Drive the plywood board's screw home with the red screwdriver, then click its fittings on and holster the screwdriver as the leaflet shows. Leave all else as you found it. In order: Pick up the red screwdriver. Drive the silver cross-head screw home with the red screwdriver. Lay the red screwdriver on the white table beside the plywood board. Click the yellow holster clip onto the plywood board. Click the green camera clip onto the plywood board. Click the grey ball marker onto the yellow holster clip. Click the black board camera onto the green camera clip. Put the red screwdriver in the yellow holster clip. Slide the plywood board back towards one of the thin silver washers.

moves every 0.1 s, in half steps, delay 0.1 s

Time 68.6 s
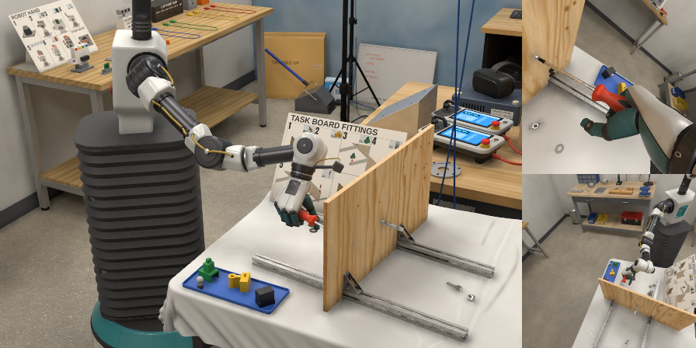C525 R514743677511599511439515422000t553518620i518528594m506535569r489535563l476537553e457711733

R507492508529508481500
R509492509528508482500r501503496l503501503
R509490509530508483500l503501505
R507490508531508481500r501503495l503501506
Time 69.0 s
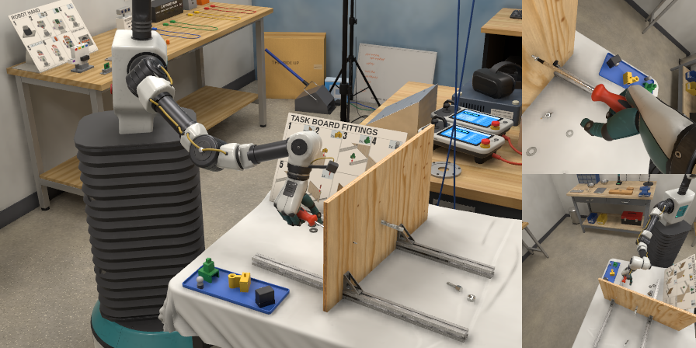C525 R516742680525594525438535430000t553518620i518528594m506535569r490535562l478537553e453708729

R508490506529508481500l503502506
R506490505529508481500r502502492l503502503
R506490505529508481500r501501491l502502499
R506490505530508479500
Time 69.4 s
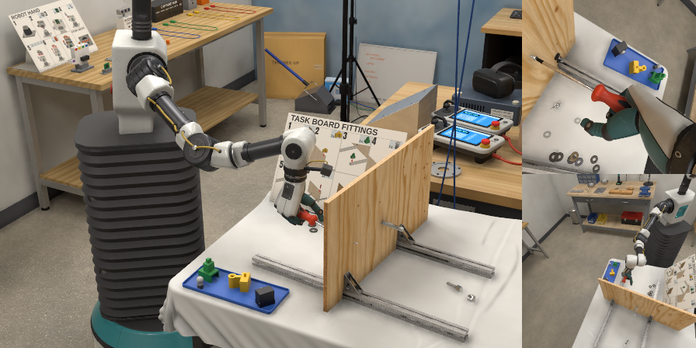C525 R518741682538584538440554441000t553518620i518528594m506535569r491535563l479538559e450705724

R506488505529508481500
R505486504529508481500r499504497l499500493
R505486503529508481500r499504498l498500493
R505488503529508481500r499504498l498500493
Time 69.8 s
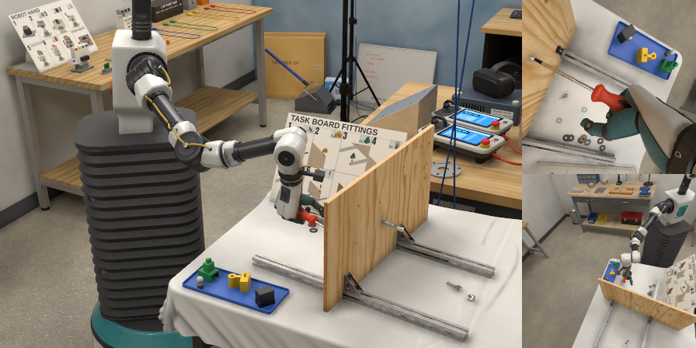C525 R520739683549573548444568453000t553518620i518527594m506535568r491534561l479538558e444702718

R505488504529508481500l498501494
R503486504529508481500r501503495l501502497
R504486502527508480500r502502493l504502501
R502486501527508480500
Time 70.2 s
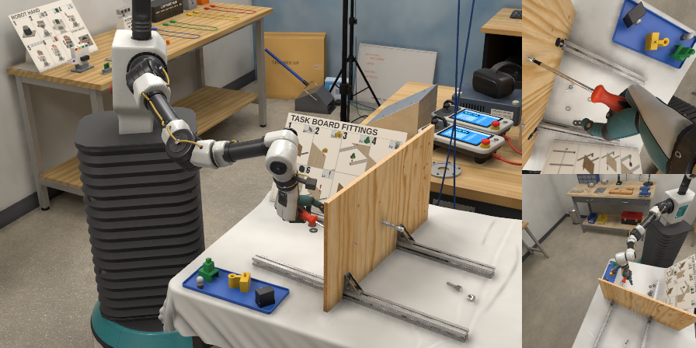C525 R522737684560558556451581468000t553518620i518527594m505535569r490535563l475537550e439699714

R502486501528508478500r500502494l503500507
R502486501529508481500r500502494l503500507
R503486499529510481500r500502493l503500507
R503486499527510480500r500501492l503502507
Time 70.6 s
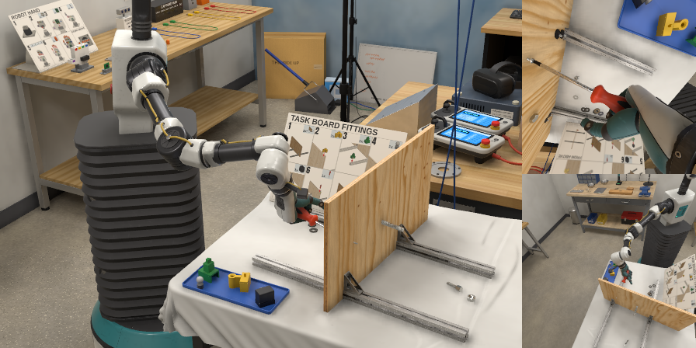C525 R523733684571537560463592487000t553518620i518527594m505535569r490535563l478537555e434695710

R499486497527510480500r501501491l502502504
R499486497527508480500r501501491l501503500
R499486497529508481500
R498486499526508479500
